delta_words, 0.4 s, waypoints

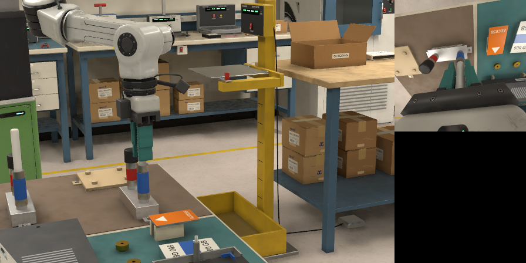R -118 350 1210, 0 100 0, 41 0 -91, 24. Base. Camera 1345, 0 25 97, 100 2 0

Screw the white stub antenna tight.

R left 1 up 1 near 1 ccw 53 B500500500
